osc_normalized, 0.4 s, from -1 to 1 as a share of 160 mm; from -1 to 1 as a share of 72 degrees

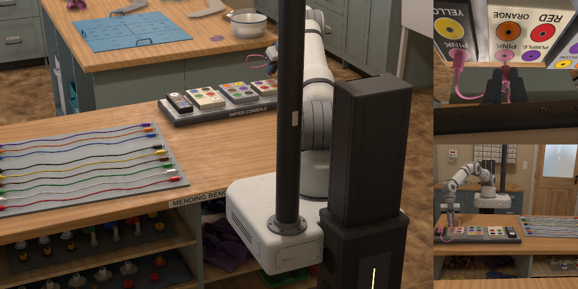R 870 -244 99, 56 12 -82, -20 98 1, 11. Base. Camera -1238 728 937, 85 -30 -44, -35 -94 -2

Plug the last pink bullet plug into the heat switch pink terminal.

[-0.002, 0.003, -0.071, 0.000, 0.000, 0.000, 0.99, 0.000, 0.000, 0.000]
